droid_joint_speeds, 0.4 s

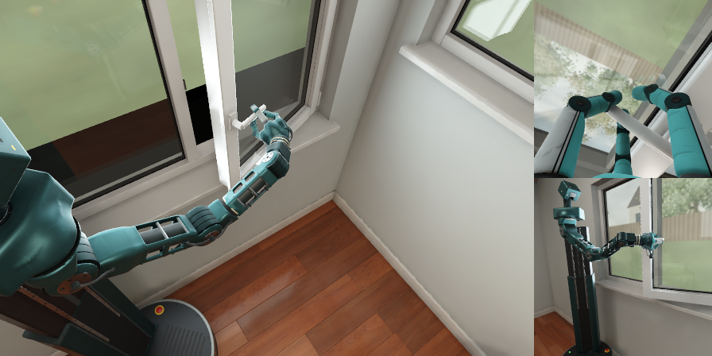R joints -49 54 63 58 -52 -140, 340 632 1332, -66 75 -8, -75 -66 7, 21, tips 0 -10 152, 20 12 152, -20 12 151. Torso joints 811. Camera 514 -181 2115, -9 58 -81, 98 20 3

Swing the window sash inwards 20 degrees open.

[0.00, 0.00, 0.00, 0.00, -0.01, 0.01, 0.64, 0.000, -0.018, 0.005, 0.039, 0.022, 0.001, -0.041, 0.025, 0.002, 0.000]
